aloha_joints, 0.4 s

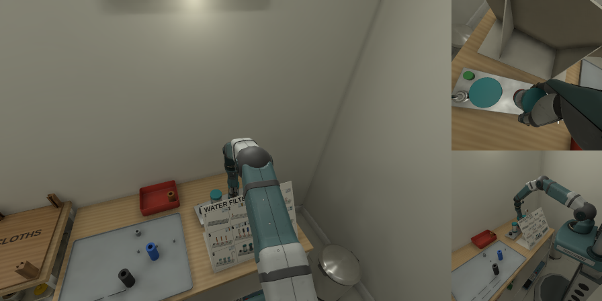R joints 9 64 64 52 -167, 698 -126 150, 55 -23 -81, -75 30 -59, 69, tips 14 41 125, 23 124 115, 3 128 120. Torso joints 756. Base. Camera 22 146 940, 74 -25 -62, -32 -95 0
[0.160, 1.116, 1.122, 0.915, -2.913, 0.72, 0.014, 0.041, 0.125, 0.023, 0.124, 0.115, 0.003, 0.128, 0.120, 0.756, 0.000, 0.000, 0.000]

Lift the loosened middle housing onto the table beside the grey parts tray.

[0.157, 0.994, 1.127, 1.050, -2.910, 0.57, 0.014, 0.046, 0.123, 0.023, 0.120, 0.118, 0.003, 0.127, 0.121, 0.756, 0.000, 0.000, -0.001]
